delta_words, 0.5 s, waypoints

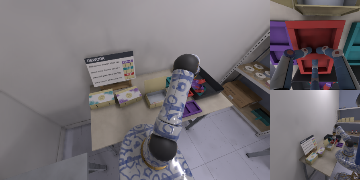R 397 706 538, -1 100 1, 21 -1 98, 23, tips 0 -19 144, 14 4 143, -22 13 147. Base. Camera 775, 0 78 62, 100 0 0

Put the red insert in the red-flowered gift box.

R up 22 tipaway 0 close 11t500497501i502505502m506496498 B500500500
